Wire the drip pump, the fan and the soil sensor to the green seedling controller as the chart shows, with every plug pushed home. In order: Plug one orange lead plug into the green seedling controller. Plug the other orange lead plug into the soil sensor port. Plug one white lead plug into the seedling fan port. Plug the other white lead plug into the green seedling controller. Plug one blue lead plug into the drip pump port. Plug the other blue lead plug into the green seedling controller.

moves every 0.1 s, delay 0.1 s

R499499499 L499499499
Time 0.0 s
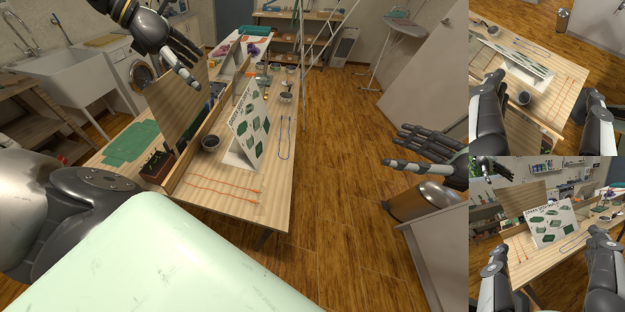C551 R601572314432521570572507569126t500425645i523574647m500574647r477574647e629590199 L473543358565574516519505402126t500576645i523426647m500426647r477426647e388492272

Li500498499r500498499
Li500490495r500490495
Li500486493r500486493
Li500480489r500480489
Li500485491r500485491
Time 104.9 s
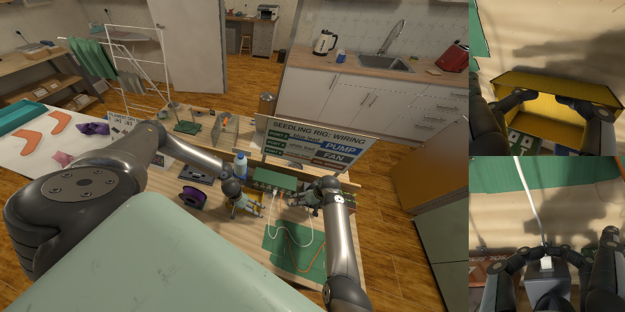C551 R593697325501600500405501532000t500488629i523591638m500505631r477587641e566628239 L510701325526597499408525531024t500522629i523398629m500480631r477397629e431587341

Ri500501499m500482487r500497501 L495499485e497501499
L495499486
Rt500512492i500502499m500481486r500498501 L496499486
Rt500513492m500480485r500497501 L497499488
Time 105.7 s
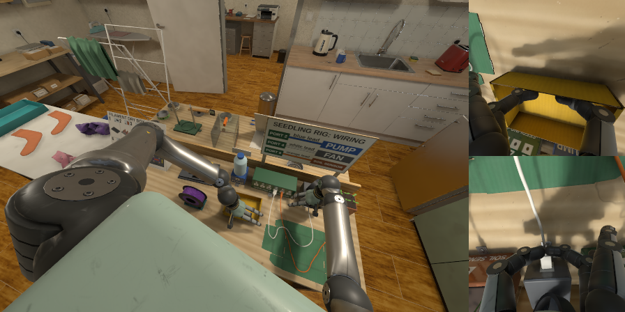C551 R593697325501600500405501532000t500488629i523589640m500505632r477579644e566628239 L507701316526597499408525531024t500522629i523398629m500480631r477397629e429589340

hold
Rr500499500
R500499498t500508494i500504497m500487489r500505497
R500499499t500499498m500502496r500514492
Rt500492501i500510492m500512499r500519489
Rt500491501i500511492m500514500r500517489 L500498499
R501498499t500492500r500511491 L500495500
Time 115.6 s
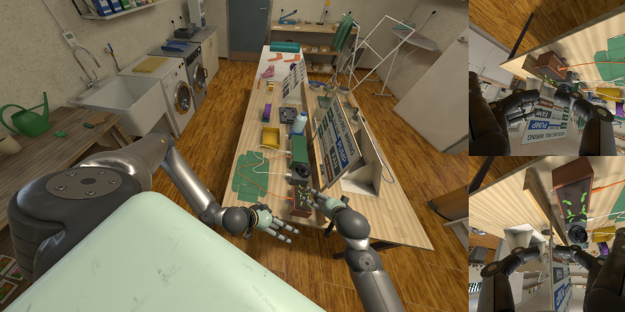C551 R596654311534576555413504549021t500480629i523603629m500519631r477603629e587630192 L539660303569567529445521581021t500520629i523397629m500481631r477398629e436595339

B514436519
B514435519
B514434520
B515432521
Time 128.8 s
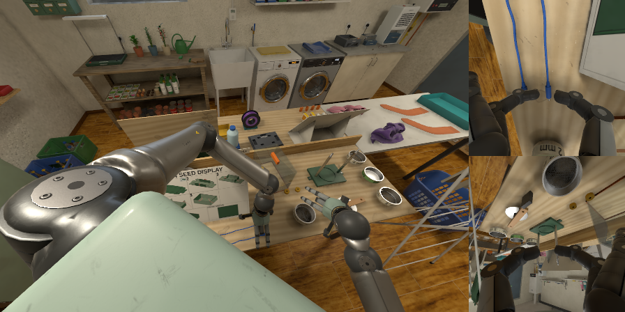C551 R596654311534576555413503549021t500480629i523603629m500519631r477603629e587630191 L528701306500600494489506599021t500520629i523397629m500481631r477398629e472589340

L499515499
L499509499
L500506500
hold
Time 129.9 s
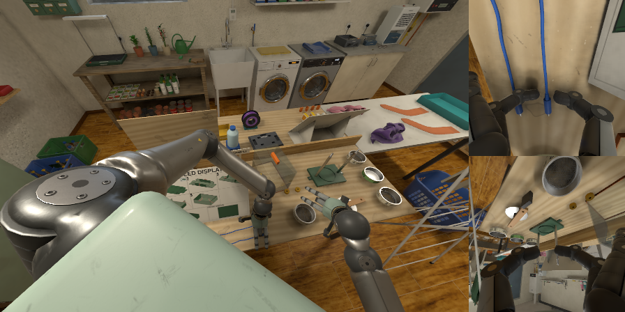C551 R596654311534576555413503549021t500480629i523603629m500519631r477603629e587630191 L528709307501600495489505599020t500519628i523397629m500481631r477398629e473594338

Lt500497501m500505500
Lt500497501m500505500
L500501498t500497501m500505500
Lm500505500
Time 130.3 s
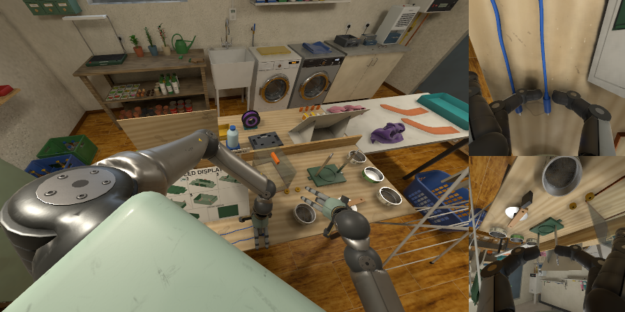C551 R596654311534576555413503549021t500480629i523603629m500519631r477603629e587630191 L528709307501600495489505599012t500516628i523397629m500486631r477398629e474594338

Lt500497501m500505500
Lt500497501m500505500
Lt500501500m500501499
Lt500500499i500502502m500503497r500501501
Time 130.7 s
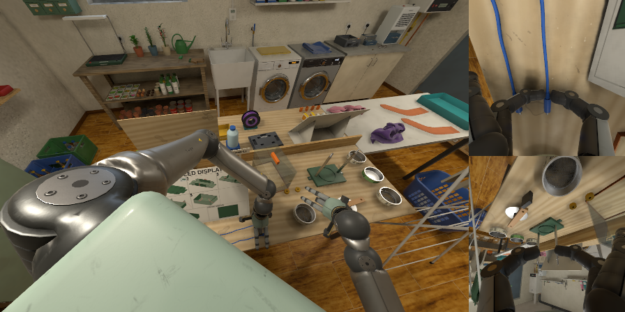C551 R596654311534576555413503549021t500480629i523603629m500519631r477603629e587630191 L528709307501600495489505599005t500513628i523397629m500491631r477398629e474594338

Lt500498498i500506505m500506496r500504504
Lt500497499m500507496r500506505
L499499498i500506505r500506505
L499496499t500496499i500506505m500507497r500506505
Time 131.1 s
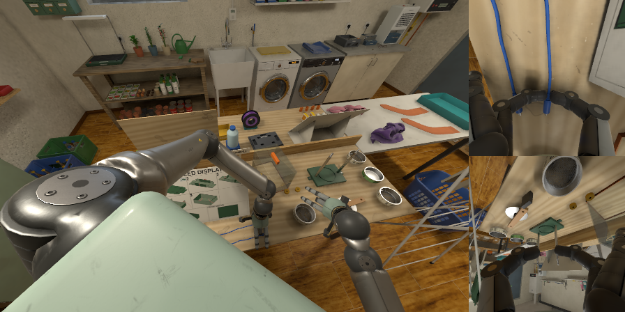C551 R596654311534576555413503549021t500480629i523603629m500519631r477603629e587630191 L528709307501600495489505599002t500513627i523402633m500493629r477401632e474594338

L499492499t500497499i500507505m500506497r500506505e502494503
L499490500t500498500i500507505m500504499r500507505
L500491500m500503499r500503502
L499494499i500504502r500499499
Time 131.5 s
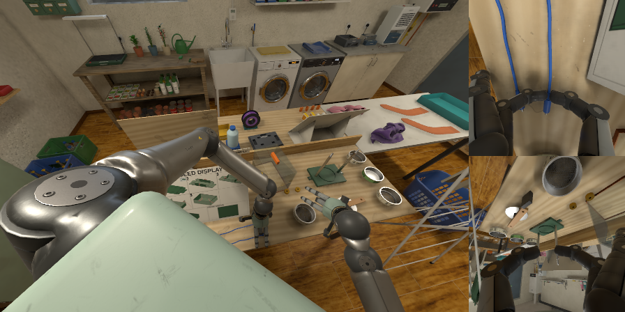C551 R596654311534576555413503549021t500480629i523603629m500519631r477603629e587630191 L528706306501600495489506599002t500513628i523409638m500494630r477408638e474592339

Li500501500r500500499
Li500501500m500504498r500501500
Lr500503502
L500498500t500497499m500505497r500503502
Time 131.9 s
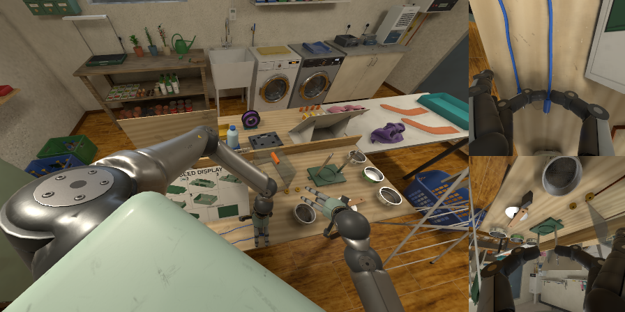C551 R596654311534576555413503549021t500480629i523603629m500519631r477603629e587630191 L528705306501600494489506599002t500513628i523412640m500493630r477410638e474591339

L500494500t500496498i500503502m500507496r500506503
L499487499i500506503r500506503
L499477499t500496498i500507504r500507503
L499468500500499500500i500506503r500506503
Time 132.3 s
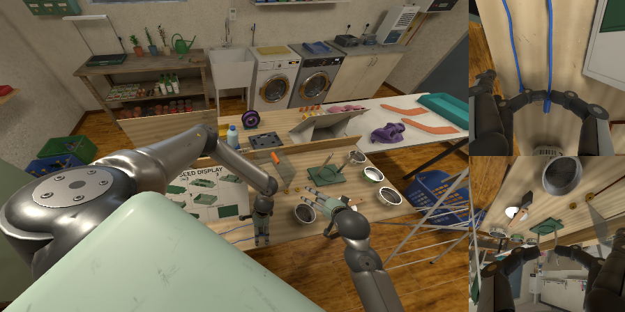C551 R596654311534576555413503549021t500480629i523603629m500519631r477603629e587630191 L528701306501600494489506599001t500513628i523416642m500494630r477416642e473590340

L499459500i500504502
L499454501500499500500t500495498m500508496r500503502
L499452505501496498500i500502501m500509495e492472512
R498499499 L499454510502492496500t500493497m500511494e486473512
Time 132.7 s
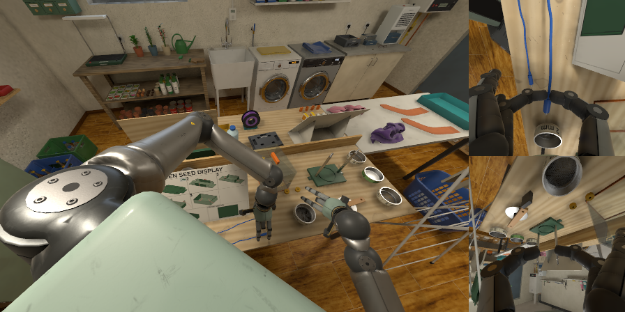C551 R596654311534576555413503549021t500480629i523603629m500519631r477603629e587630191 L528683307502600495487505599001t500513628i523421644m500494630r477421644e471582344

R494501499499502501500 L499456517503486492500t500492496m500512492e474475512
R488504498499505503500 L498458523504482489500t500491495m500513491
R480508496498508506500 L498458528504478487500t500492496m500512492r500501500
R472513493496511508500 L498458532505475485500t500493497i500501500m500511494
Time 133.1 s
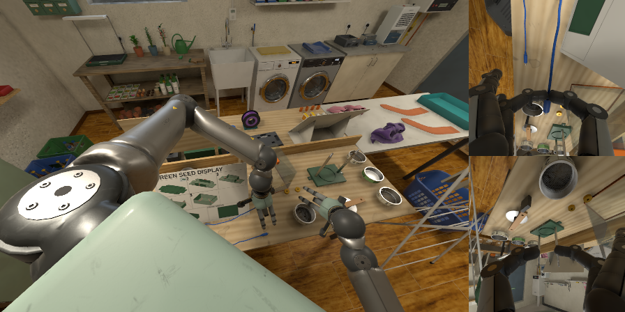C551 R593656310534578553415501553021t500480629i523603629m500519631r477603629e590629192 L528664316516599502466504594000t500512628i523422645m500494630r477422645e460570350

R465517491495515510500 L499459532506475485500t500494497m500509494
R460519490495517512500 L499461530506476486500t500493496m500511493
R456521489494518513500 L500464527505478487500t500492495m500513492
R456522488494519513500 L500470522504481489500t500491495i500499500m500514491
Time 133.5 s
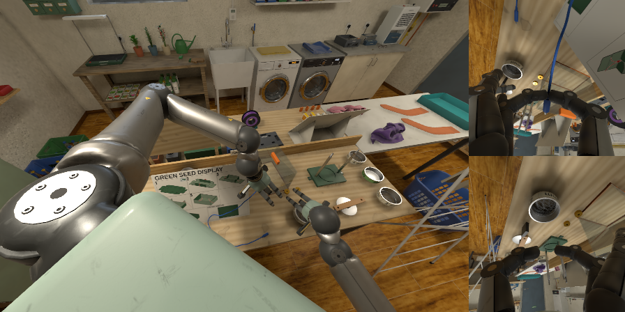C551 R577664306532587539430493572021t500480629i523603629m500519631r477603629e594627201 L528646330534592519434508575000t500512629i523423645m500494631r477423645e443563351

R455521489494519514500 L500479516504486492500t500490494m500515490e492490501
R455522489494519514500 L500486510503491495500
R456522488494519514500 L500493504t500492495m500513491
R457521488494519513500 L500497500500499499500t500495497i500501500m500509495
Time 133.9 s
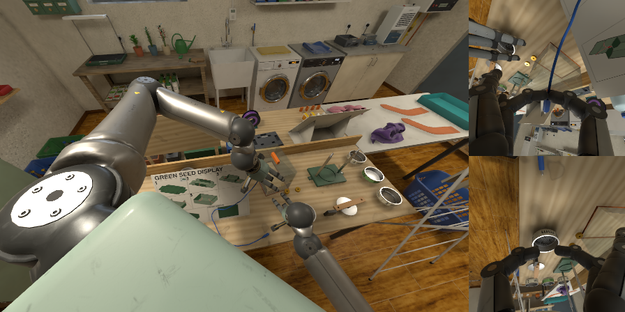C551 R558673301523595523456489589021t500480629i523603629m500519631r477603629e585631208 L529638337539587530423513562000t500511629i523422645m500494631r477423645e439559351

R457522488494519513500 Lt500497498i500498499m500506497r500498499
R459521489494518513500 Li500495498r500495498
R465518489495515511500 Lt500496498m500507496r500495498
R471515491496513509500 Li500498499m500508495r500498499
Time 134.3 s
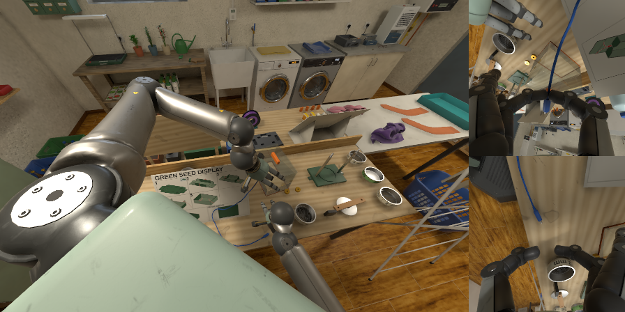C551 R540683296508599509484492598021t500480629i523603629m500519631r477603629e569636210 L529638337539587530423513562001t500512629i523419644m500494631r477420644e438559351

R479511493498509507500 Li500502501r500501501
R487506495499506504500
R494502497499503502500 Lt500495497i500503501r500503501
hold
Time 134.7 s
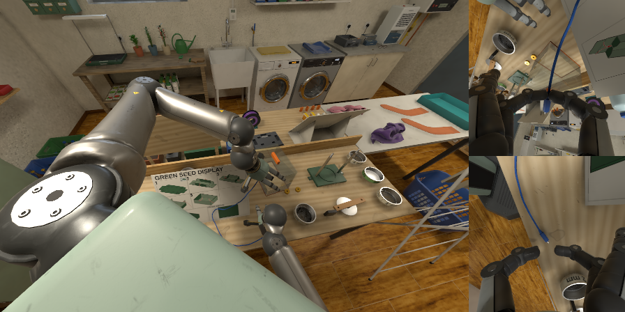C551 R531687294501600505498495600021t500480629i523603629m500519631r477603629e560638208 L529638337539587530423513562001t500512629i523420644m500494631r477419644e438559351

hold
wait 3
L501498498
hold
L501499498
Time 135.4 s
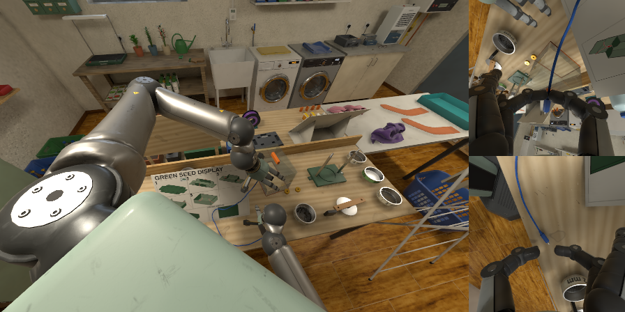C551 R531687294500600505498495600021t500480629i523603629m500519631r477603629e559638208 L529637337539587530423513562000t500512629i523422645m500494631r477422645e438559351

hold
hold
R501504498500496500500
R501510497501492500500
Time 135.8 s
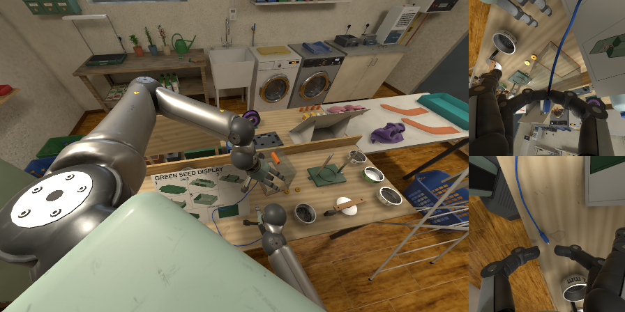C551 R531687294500600505497495600021t500480629i523603629m500519631r477603629e559638208 L529637337539587530423513562000t500512629i523422645m500494631r477422645e439559351

R501516496501488500500
R501519495500484500500
R501521494500483500500
R501522495501483500500
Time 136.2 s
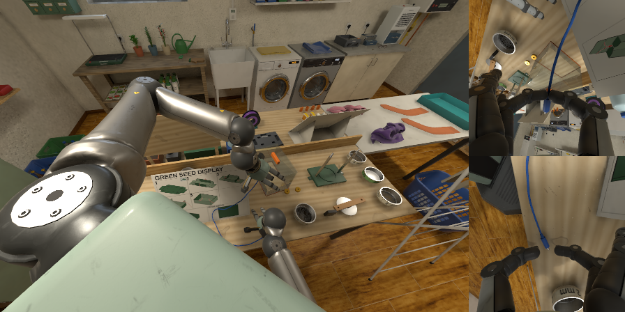C551 R532695293499600505477495597021t500480629i523603629m500519631r477603629e555638205 L529637337539587530423513562000t500512629i523422645m500494631r477422645e439559351

R502522495501483500500
R502520495500485500500
R501519496500490500500
R501515498501496500500
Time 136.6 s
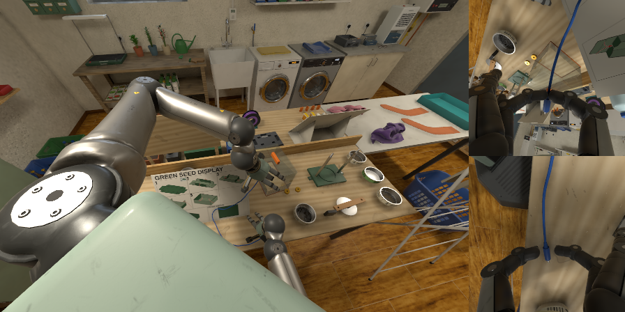C551 R532705291498600504454495589021t500480629i523603629m500519631r477603629e550638201 L529637337539587530423513562000t500512629i523422645m500494631r477422645e439559351

R501511498
R500508498500499500500
Rt500499500
hold
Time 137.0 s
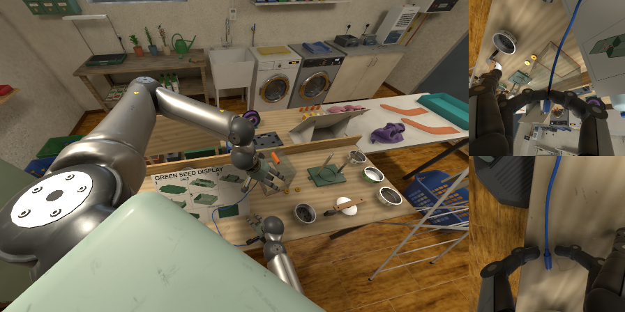C551 R532709291498600505452495588020t500481628i523603629m500519631r477603629e548638201 L529637337539587530423513562000t500512629i523422645m500494631r477422645e439559351

hold
Rt500500501m500498500
R500502499t500503501m500495500
Rm500495500
Rt500503501m500495500
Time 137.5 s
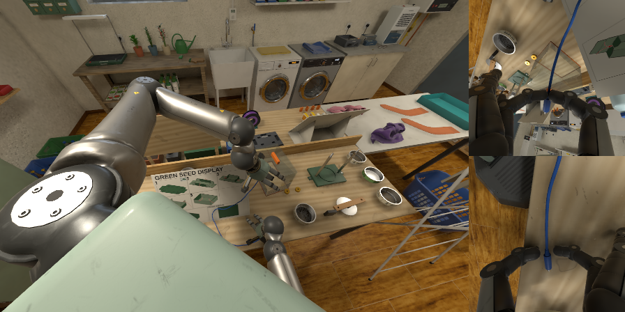C551 R532709291498600505452495588017t500482627i523603629m500516631r477603629e548638201 L529638337539587530423513562000t500512629i523422645m500494631r477422645e439559351

Rt500503501m500495500
Rm500495500
Rt500503501m500495500
Rm500495500
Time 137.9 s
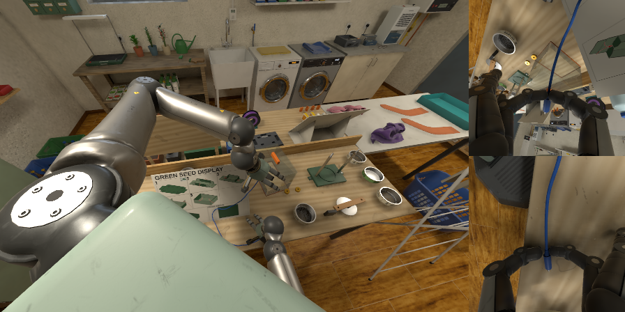C551 R532709291498600505452495588008t500485627i523603629m500510630r477603629e548638201 L529637337539587530423513562000t500512629i523422645m500494631r477422645e439559351

Rt500503501m500495500
Rt500503501
Rt500499501m500499500
Rt500502500i500497503m500495498r500497503
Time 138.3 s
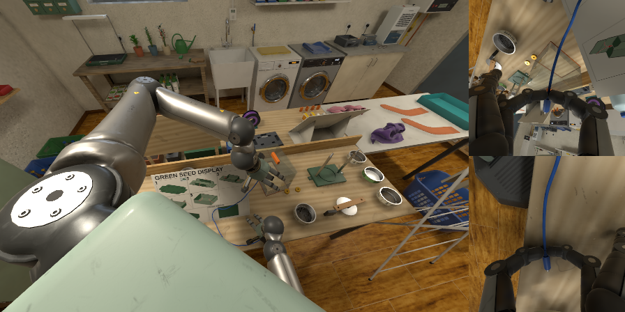C551 R532709291498600505452495588003t500487628i523603629m500507631r477603629e548638201 L529637337539587530423513562000t500512629i523422645m500494631r477422645e439559351

Rt500504499i500494505m500492496r500495505
Ri500494505m500492495r500494505
Rt500504499i500494505r500494505
R500498499i500494505m500492496r500494505
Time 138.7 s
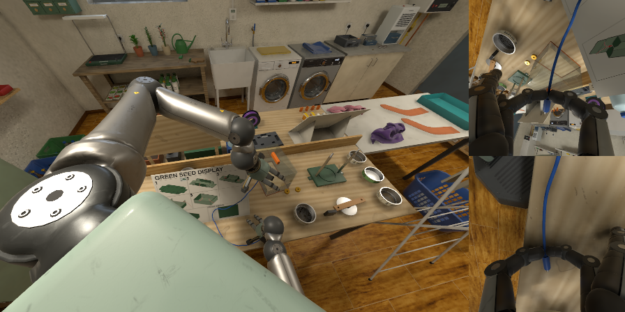C551 R532709291498600505452495588001t500487627i523597633m500506630r477597634e548638201 L529637337539587530423513562000t500512629i523422645m500494631r477422645e439559351

R500494499t500504499i500493505r500493505
R500491499
R500490498i500495503m500494497r500495503
Rt500502499i500496502m500496498r500496502
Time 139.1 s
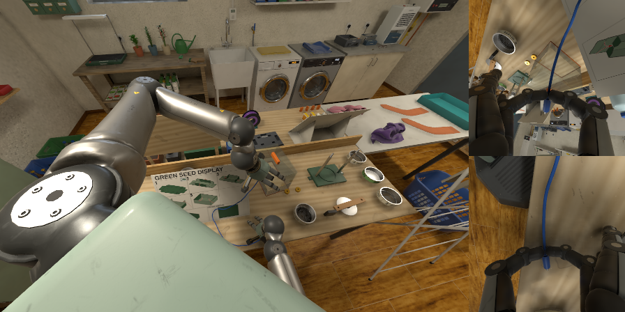C551 R532706291498600505452495588001t500487628i523590639m500505631r477590639e548638200 L529637337539587530423513562000t500512629i523422645m500494631r477422645e439559351

R501498499r500498501
Rr500498501
R500499499
Rt500503499i500501499r500500499
hold
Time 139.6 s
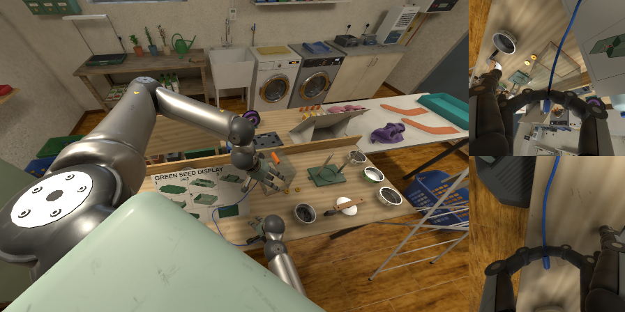C551 R532705291498600505452495588001t500487628i523586641m500506631r477586641e549638200 L529637337539587530423513562000t500512629i523422645m500494631r477422645e439559351

R500496499t500504498i500499500m500493496r500499500 L500498499501500500500
R500491499t500505498i500496502r500497502 L500497501
R502484500i500495503 L500495503502499500500
R504477500501500499500i500495503m500492495r500496503 L500493506503499499500
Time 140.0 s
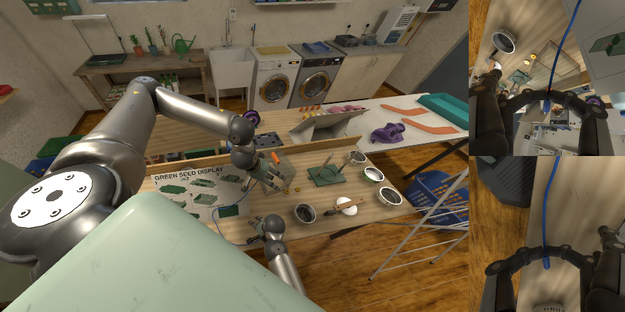C551 R532703291498600505452495588001t500487629i523585641m500506631r477585641e550638200 L529637338539587531423513562000t500512629i523422645m500494631r477422645e438558351

R509470501502499498500i500495503r500495503 L499492508503499499500
R516465501502497497500i500496502r500495503 L499491510503498499500
R524463503503496496500t500505497m500491494 L499489510504498499500
R531465504505495494500t500506497m500489494e530496504 L499489511504498499500
